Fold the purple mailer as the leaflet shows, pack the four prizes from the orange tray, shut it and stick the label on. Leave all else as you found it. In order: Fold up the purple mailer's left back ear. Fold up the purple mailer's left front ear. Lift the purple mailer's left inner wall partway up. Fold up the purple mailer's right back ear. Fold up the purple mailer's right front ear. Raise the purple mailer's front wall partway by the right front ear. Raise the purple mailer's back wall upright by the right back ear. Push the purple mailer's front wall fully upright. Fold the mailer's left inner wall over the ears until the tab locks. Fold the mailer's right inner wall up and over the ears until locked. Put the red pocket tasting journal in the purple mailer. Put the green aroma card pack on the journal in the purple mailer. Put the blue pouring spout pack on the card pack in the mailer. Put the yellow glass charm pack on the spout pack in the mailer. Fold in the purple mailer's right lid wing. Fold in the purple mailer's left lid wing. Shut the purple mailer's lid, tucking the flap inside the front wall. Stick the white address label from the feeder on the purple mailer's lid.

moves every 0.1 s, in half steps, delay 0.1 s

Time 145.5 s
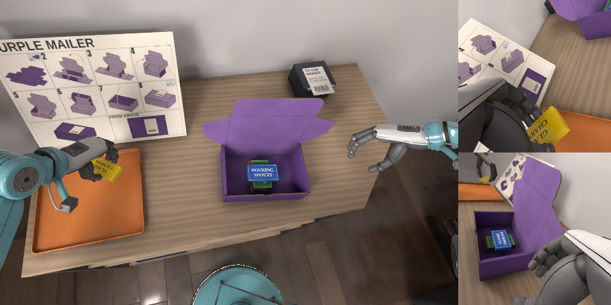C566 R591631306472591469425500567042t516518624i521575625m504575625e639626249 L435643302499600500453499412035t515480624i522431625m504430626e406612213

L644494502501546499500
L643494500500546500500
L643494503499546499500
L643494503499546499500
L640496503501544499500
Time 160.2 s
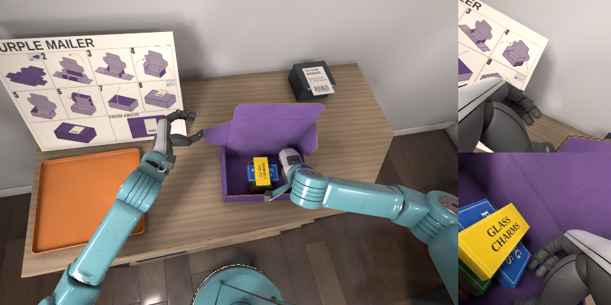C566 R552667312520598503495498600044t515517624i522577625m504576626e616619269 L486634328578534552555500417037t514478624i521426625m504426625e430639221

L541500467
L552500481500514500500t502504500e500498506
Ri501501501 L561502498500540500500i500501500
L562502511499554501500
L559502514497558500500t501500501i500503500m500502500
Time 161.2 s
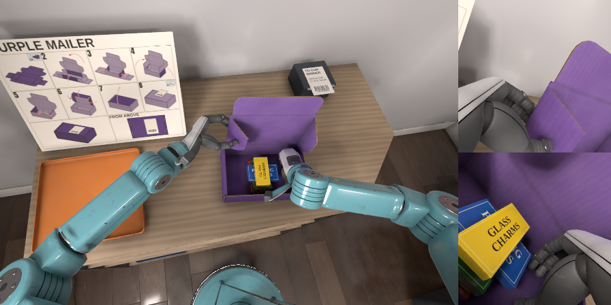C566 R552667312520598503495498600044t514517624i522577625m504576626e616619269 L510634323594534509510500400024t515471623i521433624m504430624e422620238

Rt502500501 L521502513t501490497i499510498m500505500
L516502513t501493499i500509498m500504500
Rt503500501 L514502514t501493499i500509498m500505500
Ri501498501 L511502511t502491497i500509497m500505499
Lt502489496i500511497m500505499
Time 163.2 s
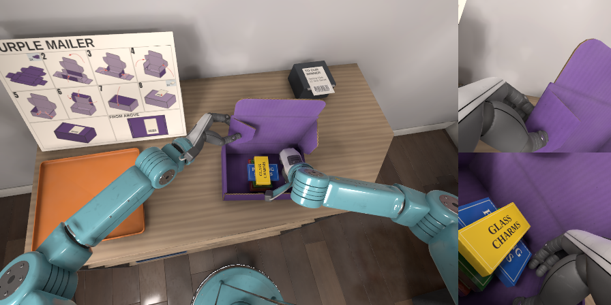C566 R553667312520598502495499600045t516517624i522578625m504577625e616618269 L512634325594534509509500400009t515462622i520439625m504439624e423620239

R487388476497494503500t497498500i499503500 L439498491t500520501i501482500m500486500
R497416446487478516500t497499500i499503500 L431500491i501486500m500488500
R509448414476460530500 L432500492t500505501i501499500m500499500
R526474422479450533500 L458482500507498507500t500503501i500500501m500498501e477478483
R536488455492450528500 L487456510517494514500t500507501i500495501m500493501e479448507
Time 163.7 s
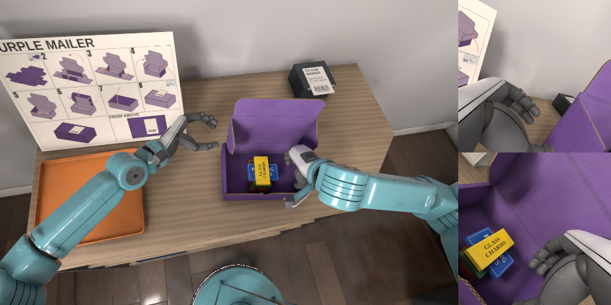C566 R551644299510599495479507598051t515513624i522579625m504580625e623611270 L495634322594534509509500400044t515482623i521422625m504424624e415615232

R541496479500452523500 L503442514524494518500t500509500i500491500m500490500e487456513
R542498486503452523500 L509436514527494518500m500493500e501494507
R549498490506448525500 L507432516530490521500e513524504
R558498495507442527500e589452413 L506428520531488522500
R558498501510440530500e567452423 L507426521531488522500
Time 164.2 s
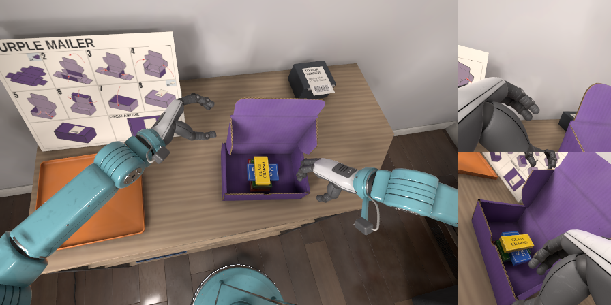C566 R561642292490599494437498578051t515513624i521579625m504580625e649607252 L494620326586545523514523404058t515490624i521416625m504417625e413610234

R544502507516444530500e542470443 L507428521530488524500
R531506511520448528500e521496465 L506430520530488524500
R526508511521448527500e503524480 L507430518531490522500
R523512514524442530500e484562490 L520434517533490524500
R521516515529436534500e466580506 L531436517534488525500
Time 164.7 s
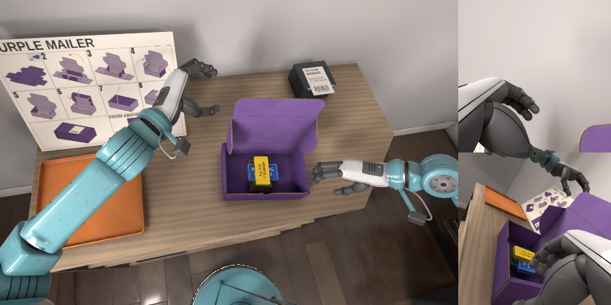C566 R571642293468595497411471536051t515513624i521579625m504580625e659602238 L495601332572553545515551416059t515490624i521416625m504416625e418612239

R510524524526444531500 L551448514534488525500
R492538540516468518500 L579464511534488525500
R480542540506488506500 L603480506534488525500
R486524523 L615488503534488525500
R496506507 L595492501530490521500e588528533
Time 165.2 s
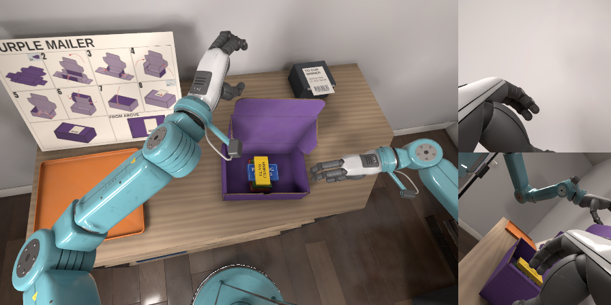C566 R571649301450586497414449496051t515513624i521579625m504580625e648619244 L511589336554550568508577437059t515490624i521416625m504416625e434618251

R500500500501500499500 L551496500517494511500e545512514
hold
hold
hold
hold
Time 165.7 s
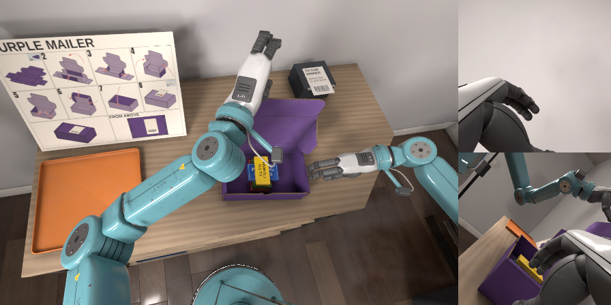C566 R570650302450587497413450496051t515513624i521579625m504580625e647619245 L523587337546545577503586448059t515490624i521416625m504416625e446622255

hold
L500500497
R501498499 L500498497
hold
R501500499
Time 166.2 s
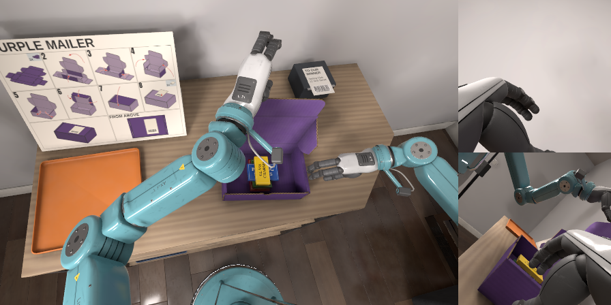C566 R571650302450587497413450496051t515513624i521579625m504580625e647619245 L524587337546545577503585448059t515490624i521416625m504416625e446622255

hold
hold
R499514499500502500500
R499526499500504500500
R499522499500504500500 Le518522493
Le537542486
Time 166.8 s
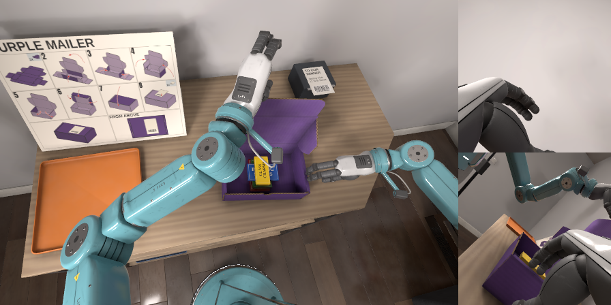C566 R571653301450587498413450497051t515513624i521579625m504580625e647620244 L523587337546545577503585448059t515490624i521416625m504416625e446622255

Le548548483
Le552546481
R500504500 L500504497e548542480
R500510500m501499500 L504516490503502500500e527536476
R500514500 L507526482508504500500
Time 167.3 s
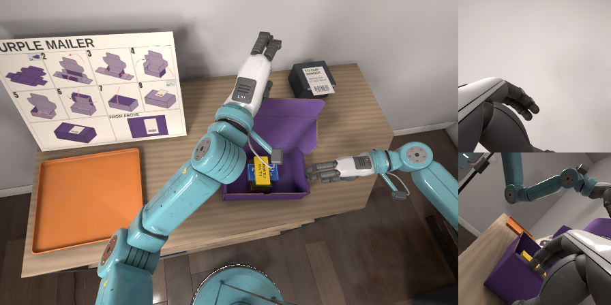C566 R571654301450587499414450497052t515513624i521579625m504581625e647620243 L524588336546545576503585448059t515490624i521416625m504416625e457632251

Rm501498501 L504522473514504500500
Rm500497501 L501514465517502500500
Ri499499501m500496501 L503512460518500501500
L503516458521500501500t500505500
Rm500495501 L503522455528500500500t500507501
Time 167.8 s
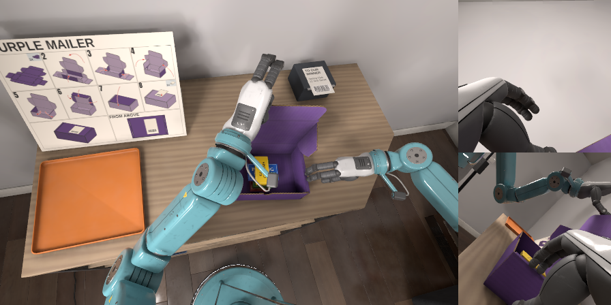C566 R571654302449586499414449497053t515513624i521580625m504582625e647621243 L525591327548534581501592461054t515485624i521416625m504416625e458641242

Rm500495501 L504530453534500500500t500509501
L503540455535500501500t500512500
Rm500495500 L504552459535500501500t499516500
Rm501495500 L505564472528498503500t499521500
Rm501494500 L506572486517498503500t498527500
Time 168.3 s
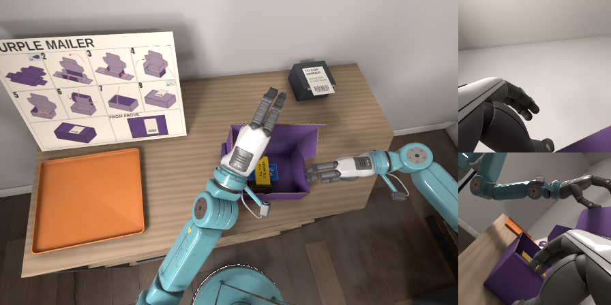C566 R571654301449586499414449497052t515513624i521579626m504581626e647621243 L525595314548507588501600491044t516475624i521416625m504416625e467653222

L503564497508500500500t499526499
Ri501501499 L500554503t499518498
L500542508493500499500t499511498
Rm500493500 L500528517477500500500t499506499
L500514525453500499500t498503499
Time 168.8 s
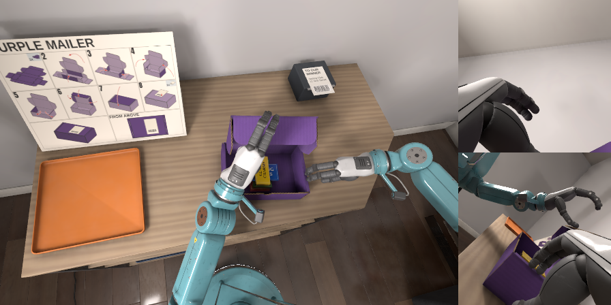C566 R571654302449586499414449497052t515513624i521580625m504581626e647621243 L525609313547506588501600493068t515499624i521416625m504416625e477657209

L499506530436500496500t499501500
Rm500493499 L497506531424500498500t499501500
Rm500493499 L499508533417500499500t499503500i500501500
L499514533411500499500t500497500i500503500m500502500
L500522528405502499500t499495500i500504500m500503500
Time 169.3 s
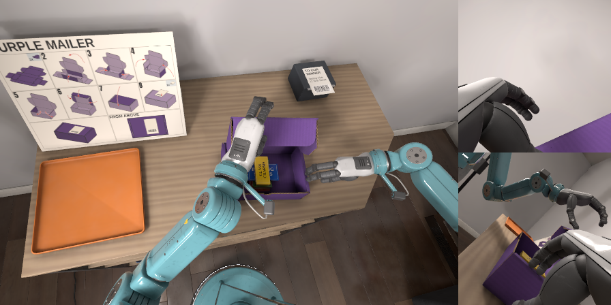C566 R570654302449586499414449497052t515513624i522580625m504580625e647621243 L525612320548555568503576436064t516495624i521416625m504416625e457648230

L503526523402502499500t499495500i500505500m500505500e502414609
L502528518404500498500t499494500i500504500m500505500e492398602
L497528506419500499500t499495500i500505500m500505500e492416574
L497526489441500500500t499495500i500504500m500504500e502454538
L500528469477500503500t498496500i500505500m500505500
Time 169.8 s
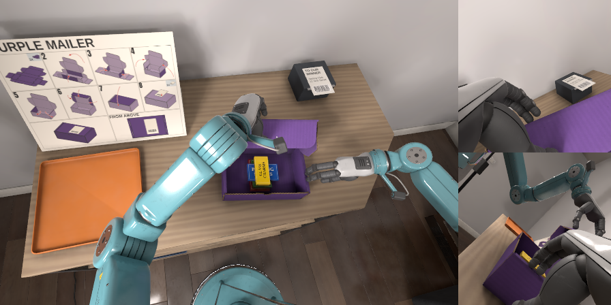C566 R570654302449586499414449497052t515513624i522580625m504580625e647621243 L525619322550586512503512401050t517488624i521422625m504422625e456627256

Rm500493500 L504528453518500507500t498495500i500505500m500504500
L504534442547498510500t499501500m500505500
L504540436559498511500t499494500i500503500m500502500
L505546438559496514500m500501499
L505550441557494517500t499492499i500503499m500502499
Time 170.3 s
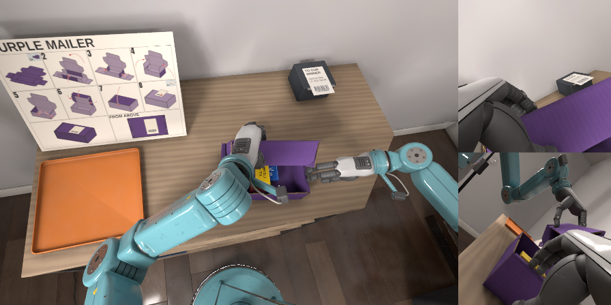C566 R571654301449586499414449497052t515513624i522580625m504580625e647621243 L525626310544586526504527404042t517485624i521428625m504427625e451635247

L507554448552492518500i500504499m500504499
L507556453548492517500
L505552460538490515500t499493499i500505499m500505499e497534426
L505546469528490514500t499493499
L504538479518494510500t499493499
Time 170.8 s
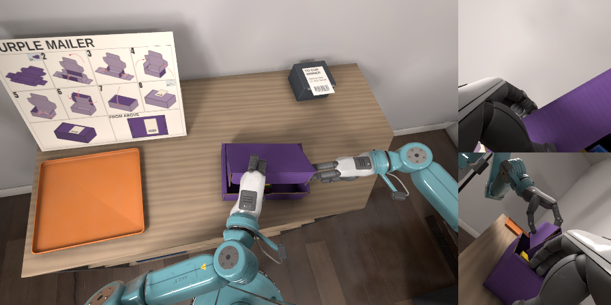C566 R571654301449586499414449497052t515513624i522580625m504580625e647621243 L526639298527570566503568427038t516481624i521429625m505427625e448648225

L504530484510498504500t499493499i499505499m500505499
L501518487493500501500t500493499i499506499m500506498
L501508490469500500500
L503502489453500499500t500498500i500503500m500503500
L501502484453502499500t500501500i501499500m500501500e524496532
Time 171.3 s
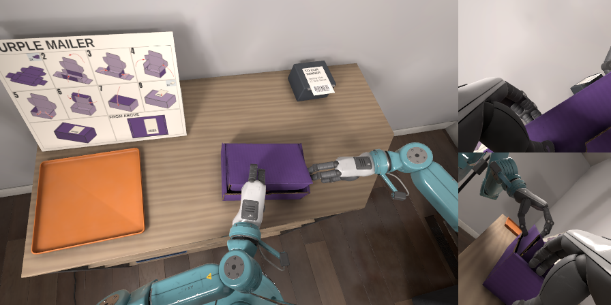C566 R571654302448586499414448497051t515513624i522580625m504580625e647621243 L526644294524576561503562421033t516477624i521431624m505427625e450650221

L503512480462502499500i501498500m500501500e517498523
L503522480470502499500t500503500i500497500m500501499
R503496497t500506500i499494500m500492499 L501528482480500500500t500503500i500497500m500502499
R514468494t500512500i499488500m500488500 L501528487489500500500t500503500i500497500m500500499
R528442491t500512500m500490500 L503528491
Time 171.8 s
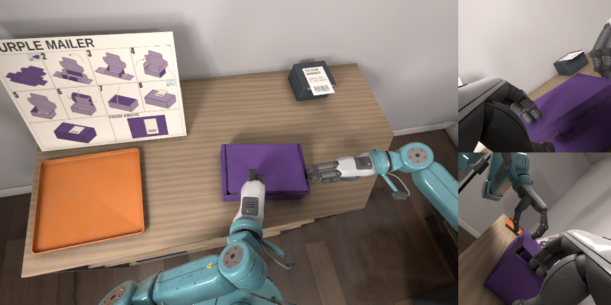C566 R571653301449586499414449498045t515516624i521578625m504574625e648621243 L526649289524589538503538408039t515479624i521427625m505423626e454650225

R547436487503498494500t500509500i500496500m500496500 L500526494
R544452498515488484500t500503500i500496500m500498500 L500518497
R528476522534476469500t500498500i500501500 L500508500m500502500
R514494542545468457500t500506498i500495499m500497499 L497488503497502500500t500504500i500497500m500499500
R510502552548466454500t500502500i500499500m500499500 L492460506497504500500i500496500
